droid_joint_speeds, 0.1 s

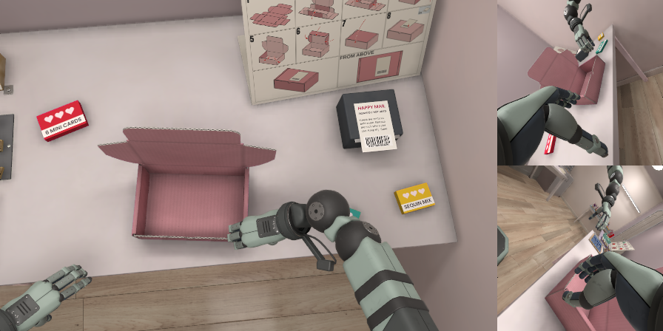R joints 119 27 24 78 -18 -55 -90, 529 -136 921, -2 16 -99, -12 98 16, 36, tips 13 15 104, 17 64 106, 3 64 105, -10 64 102. L joints 154 63 17 129 19 -5 -78, 436 206 949, 12 -13 -98, -67 72 -18, 81, tips 12 11 103, 18 -89 104, 3 -90 106, -11 -90 102. Torso joints 686. Base. Camera 447 -119 1785, 26 -2 -97, -4 -100 1

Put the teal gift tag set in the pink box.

[0.07, 0.02, -0.04, 0.10, 0.00, 0.05, -0.02, 0.54, 0.000, 0.000, 0.000, 0.000, 0.000, 0.000, 0.000, 0.000, 0.000, 0.000, 0.000, 0.000, 0.09, 0.04, -0.03, 0.07, 0.05, 0.03, 0.00, 0.00, 0.000, 0.000, 0.000, 0.000, 0.000, 0.000, 0.000, 0.000, 0.000, 0.000, 0.000, 0.000, 0.000, 0.162, 0.072, -0.33]
